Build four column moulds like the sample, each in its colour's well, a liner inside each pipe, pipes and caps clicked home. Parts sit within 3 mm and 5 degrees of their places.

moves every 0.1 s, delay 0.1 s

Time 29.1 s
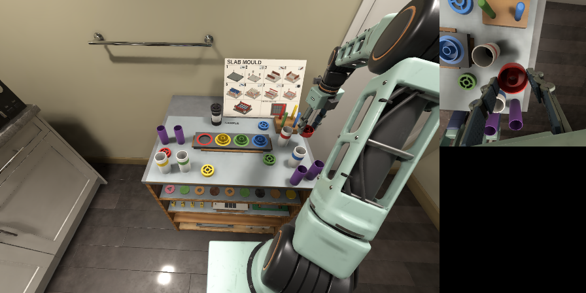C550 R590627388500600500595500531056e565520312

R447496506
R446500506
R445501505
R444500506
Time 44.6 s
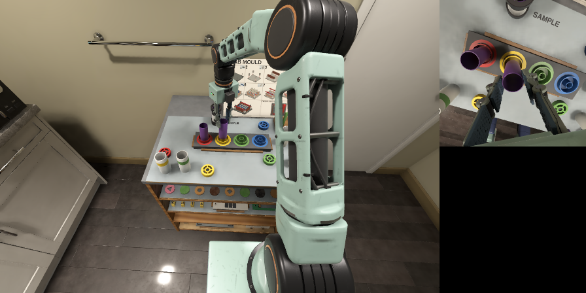C550 R503629397500600500584500554038e531522322

hold
R500509500
R500518501499500500500
R500520501
R500515501
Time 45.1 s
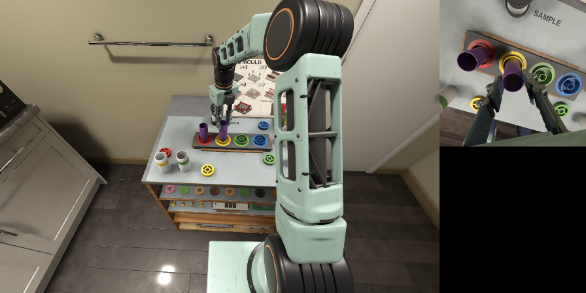C550 R503632397500600500584500554038e531523324

R500508499
R500503500
hold
hold
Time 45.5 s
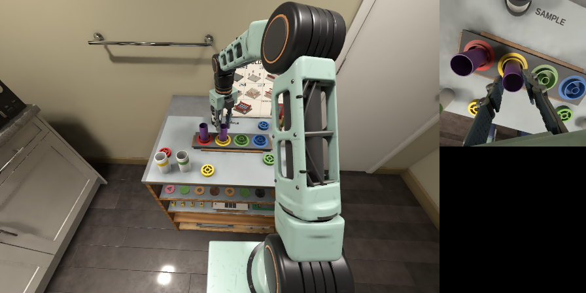C550 R503637397500600499584500554038e531525326

R500501500500500500512
hold
hold
hold
hold
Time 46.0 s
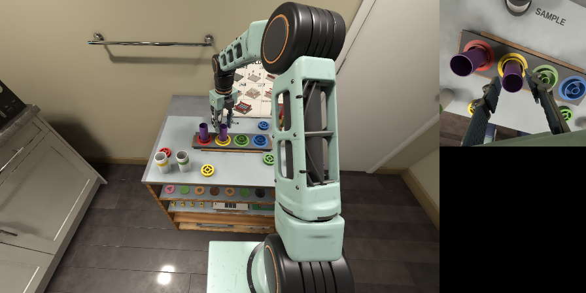C550 R503637397500600499584500554050e531525325

hold
R500487500
R501474499500501500500
R507464495500504500500
R514463490500507500500
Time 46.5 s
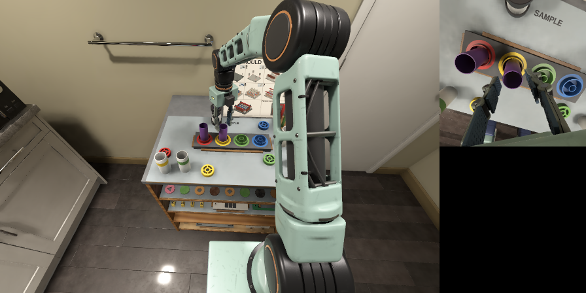C550 R503634397500600499584500554051e531523323

R525466482500510500500
R535474474500512500503
R542483470500513500500
R543491468499513500500
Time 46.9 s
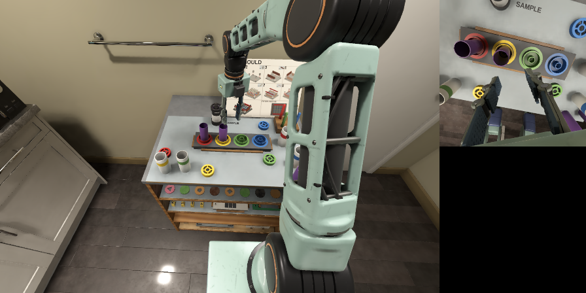C550 R513618389500600500591500542052e535513312

R544497468499514500500
R545501467499514500500
R544504468499514499500
R544506467499514499504
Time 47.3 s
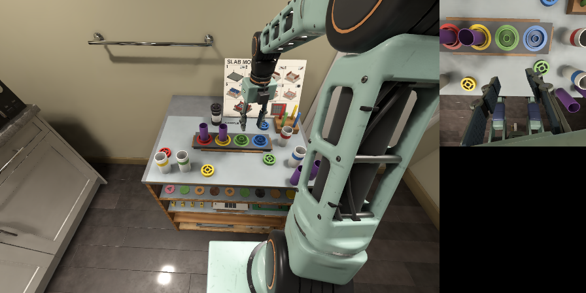C550 R532616376499600500597501522054e540505298

R544508468500513500500
R544509468500513500500
R544511468499514500500
R542512469499514499500
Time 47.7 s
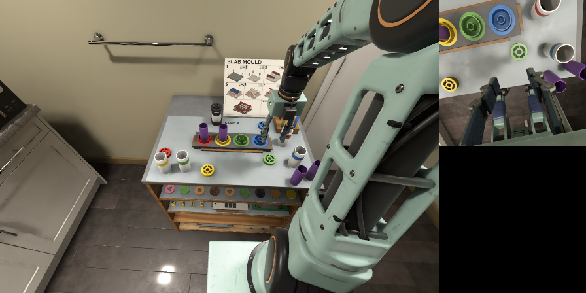C550 R549619364499600501600501504058e543501288

R540513471500513499500
R536512474500511499500
R530512478499509500500
R525512482499508500500
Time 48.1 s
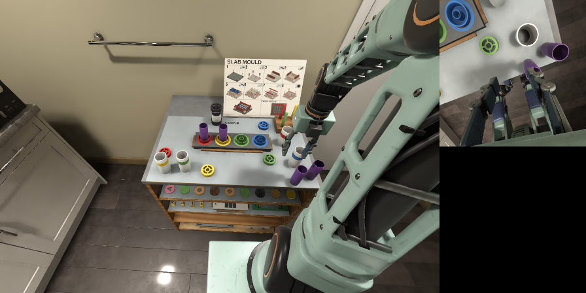C550 R569624350500600501598500483058e545500284

R518513487500506499500
R511512491500504499500
R505507496
R502502499
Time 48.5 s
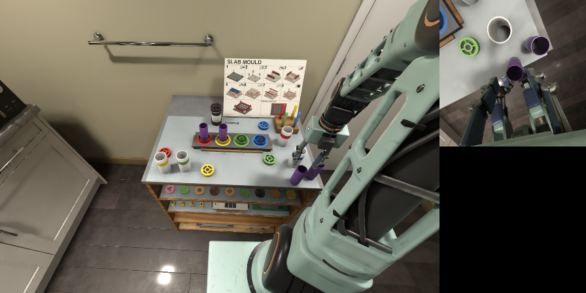C550 R577630344500600500596500473058e548501285

hold
hold
R500510500
R500520500
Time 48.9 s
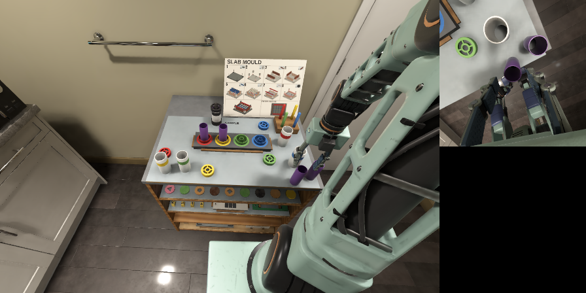C550 R578630343500600500596500473058e548501285

R501524500
R501521501500500500479
R500514500
hold
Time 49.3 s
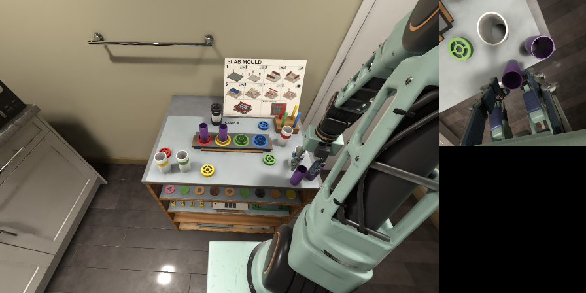C550 R578638343500600500596500473058e552504292

hold
R500500500
hold
hold
hold
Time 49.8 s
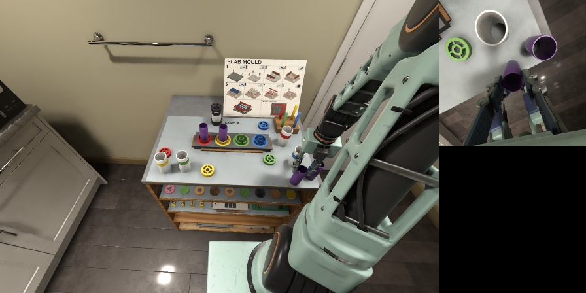C550 R578641343500600500596500473038e552504292

hold
R498489502
R495478505
R487474513
R478478523
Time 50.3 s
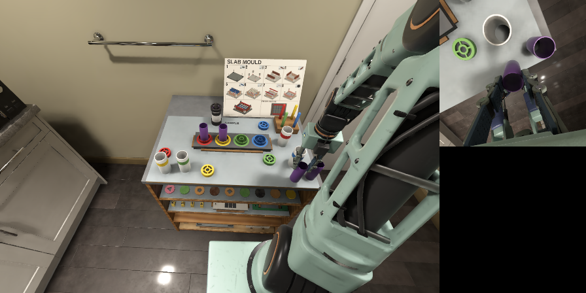C550 R577635345500600500596500473038e550503290

R470485531
R465490536
R463495537
R462497539e497508521
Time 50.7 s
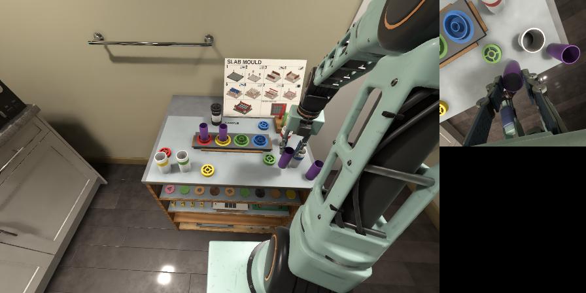C550 R563628358500600500596500473038e546503292

R462500539
R463500539
R462500538
R464500537501501500500
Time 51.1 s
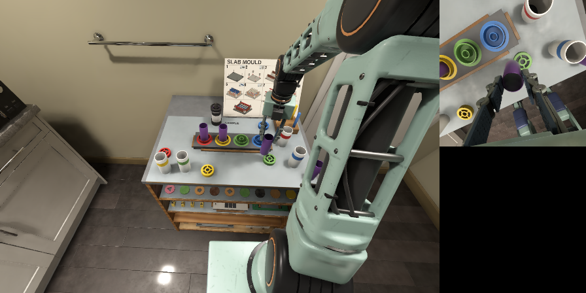C550 R546628375500600499596500473038e543507302

R467500534
R470500531
R473500528
R478501522
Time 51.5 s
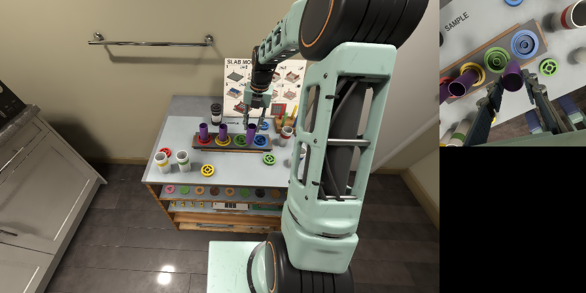C550 R533628388500600499596500472038e538514313

R483502516
R489503511
R495502506
R499501502500500501500
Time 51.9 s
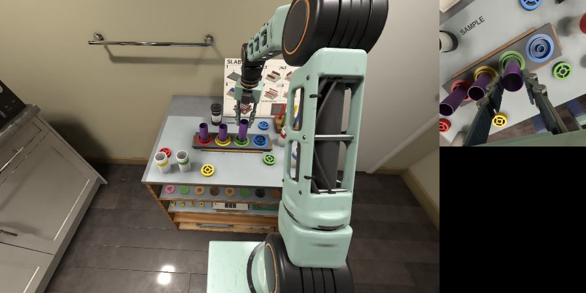C550 R526629395500600500596500472038e535518318

hold
R500500500
R500502500
R500509500
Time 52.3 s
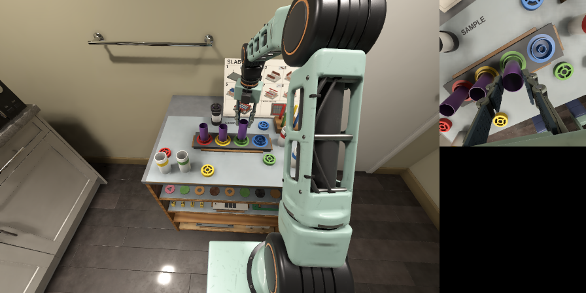C550 R525629396499600500596500472038e535519319

R501516500500500499500
R501519500
R500517499
R500509500
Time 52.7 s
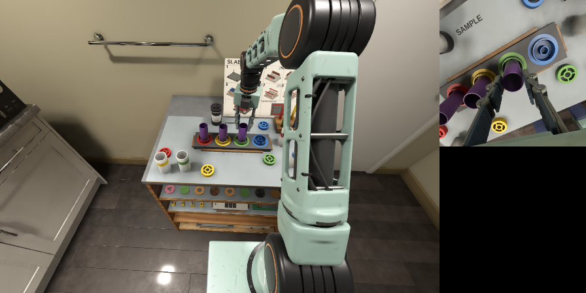C550 R525635396500600499596500472038e535521321

hold
hold
R500501500500500500512
hold
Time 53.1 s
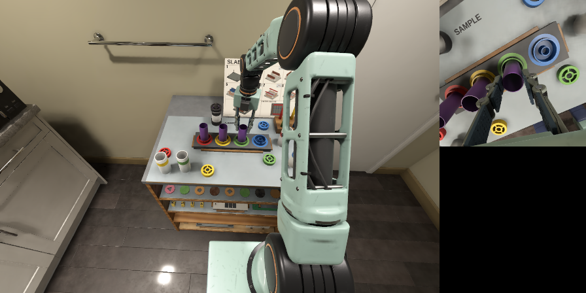C550 R525637396500600500596500472039e535521322

R500500500
hold
hold
hold
R500488500
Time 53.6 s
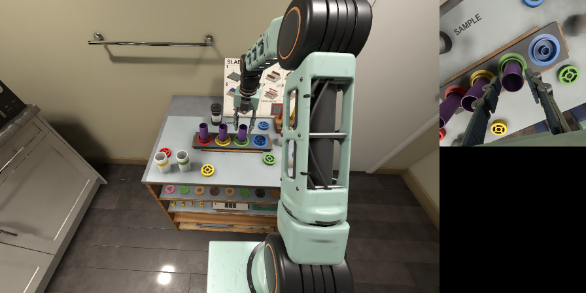C550 R525637396500600500596500472050e535521322

R501475499
R504465497
R510463493
R522468485
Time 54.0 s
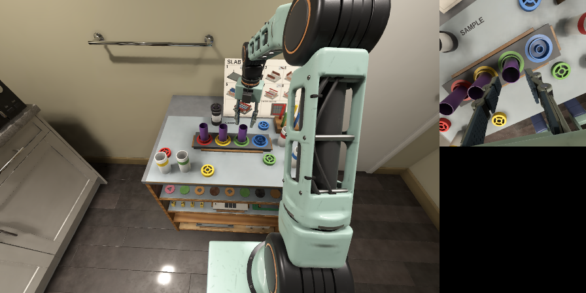C550 R527626395500600500596500472050e535518318

R534476477500500500503
R541487473
R544496471500499500503
R545500470
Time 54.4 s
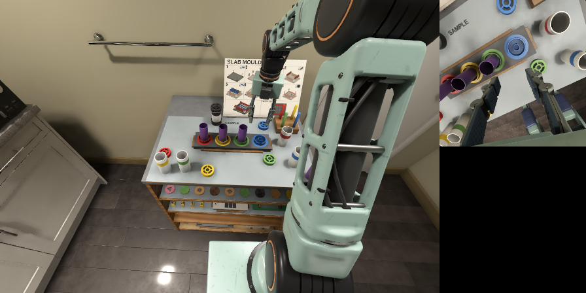C550 R539617387500600501596500472053e540510307

R543500471
R543500471499500500500
R545500470499499500503
R544500470
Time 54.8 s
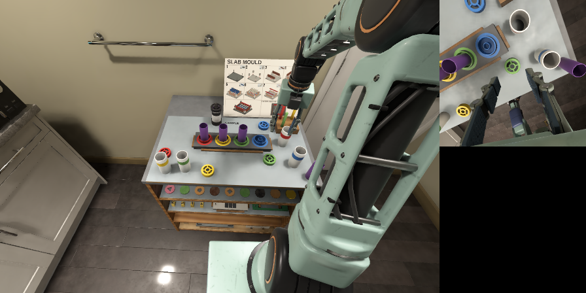C550 R561617373500600501596500473056e545505298

R544501470
R543503471
R544505471
R539508474
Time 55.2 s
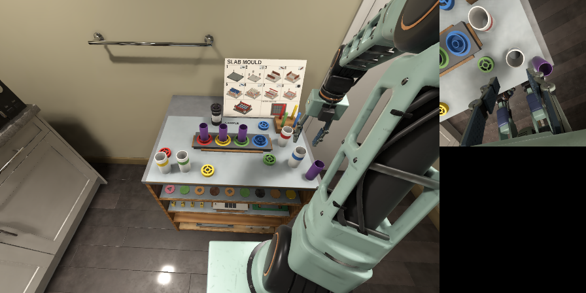C550 R580618360500600501597500474057e549503291

R535512477
R526517483500499500500
R519520487
R511521492
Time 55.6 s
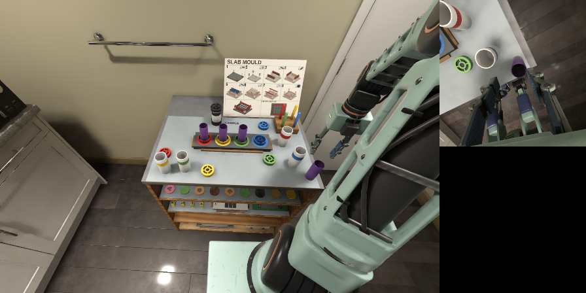C550 R594624351499600501597501475057e554504290

R504518497
R501510500
hold
hold
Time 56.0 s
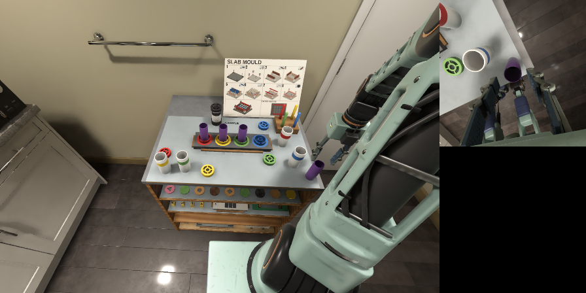C550 R596630349499600500597501475057e558506293

hold
R500510500
R500520500
R500524500
R500522500500500500480
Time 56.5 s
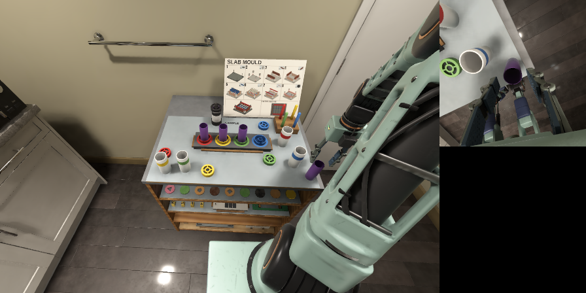C550 R596635350500600500597500475057e559507295

R500513500
R500506500
R500501500
hold
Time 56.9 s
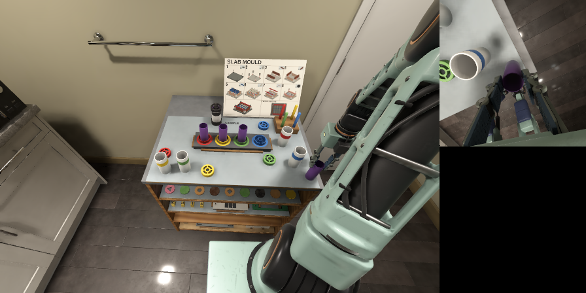C550 R596641350500600500597501475039e561509298

hold
R500489500
R500476500
R500465500
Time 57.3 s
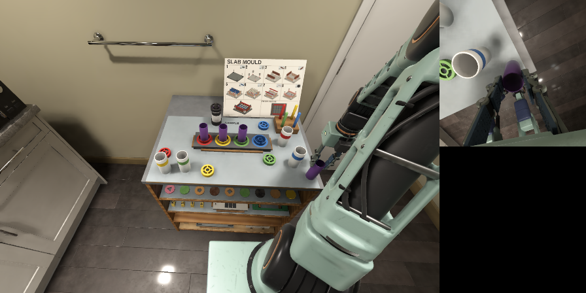C550 R596638349500600500597500475039e560509297

R499460500500501500500
R496455504
R491454509
R481463518
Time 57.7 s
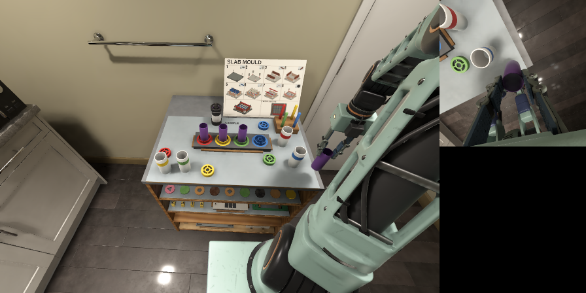C550 R595620351500600501597500474039e554504289

R472474528499501500500
R465488534
R463496536500501500500
R462500537
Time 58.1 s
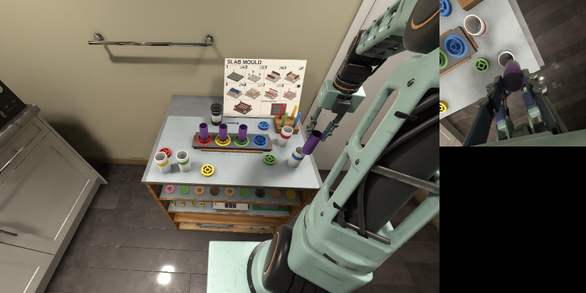C550 R585610360500600500596500473039e550503289

R463501536500501500500
R463502537
R462503536501501501500
R464507535
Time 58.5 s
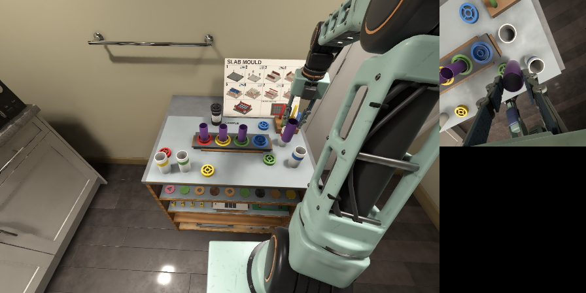C550 R568610376501600499596499472039e547506298

R466512534501501500500
R469519530
R475524523
R484526516e501514519
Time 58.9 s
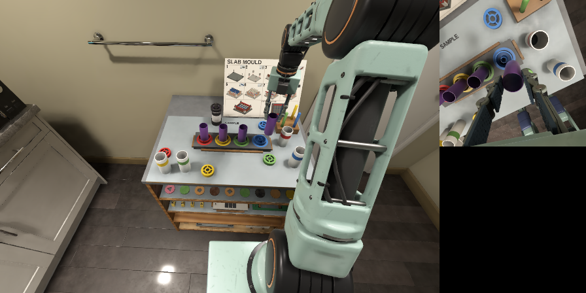C550 R551617392500600500596500470039e544512310

R491526510501501500500
R496523504
R498518501
R500510500
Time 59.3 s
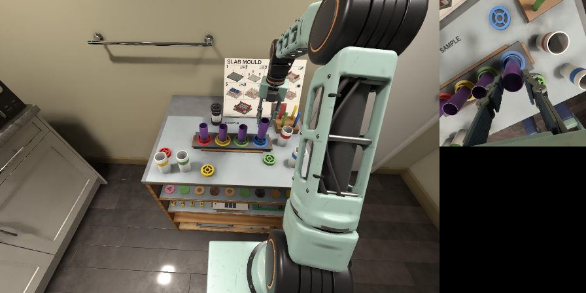C550 R548627395500600500595500470039e544517317

hold
R500500500
hold
R500501500
R500509500
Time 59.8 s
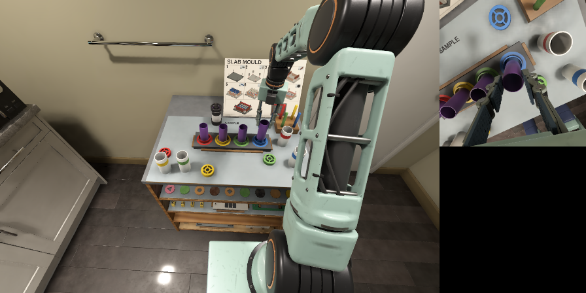C550 R548629395500600501595500470039e544518317

R500517500
R500519501
R500515501
R500509500
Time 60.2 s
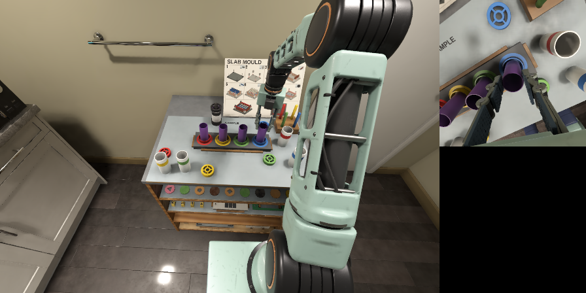C550 R548636396500600500595500470039e544520320

hold
hold
R500500500499500501511
hold
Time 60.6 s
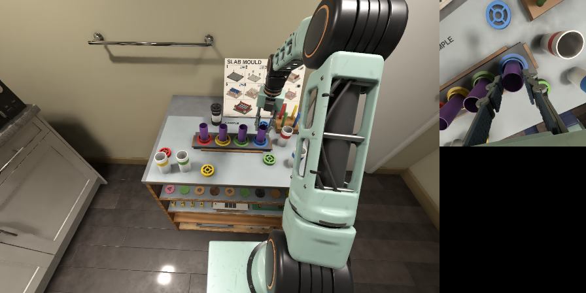C550 R548637396500600500595500470039e544521321

R501500500500500500500
R500500500
hold
hold
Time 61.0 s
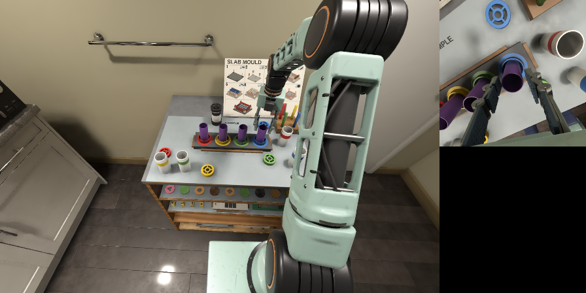C550 R548637396500600500595500470050e545521321

hold
R500489500
R501477499
R504468496
R509466492500501500506
